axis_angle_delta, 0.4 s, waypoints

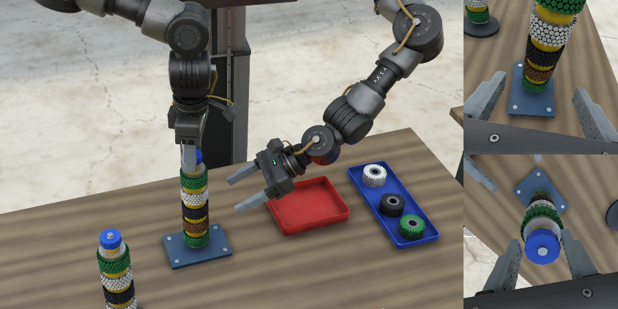R 526 -142 1032, 0 0 -100, 95 -31 0, 47. L 525 -50 912, 2 -87 -50, -100 -2 0, 80. Camera 1532 -260 1890, -75 15 -64, 19 98 1

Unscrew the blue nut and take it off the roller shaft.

right position: 0.1 -0.1 -0.1; rotation: 0.00 0.00 -1.00 51.2
left position: 0.0 0.0 0.0
